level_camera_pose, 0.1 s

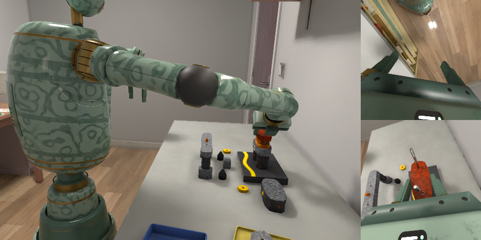R 302 271 854, 8 64 76, 99 0 -11, 48. L -215 239 1283, 0 100 0, -67 0 75, 110. Base. Camera 422, 1 26 96, 100 -2 0
R575568464508564576599500489048 L446560571500600500433500575110 B500500500

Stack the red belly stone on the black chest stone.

R575558463508564576599500489043
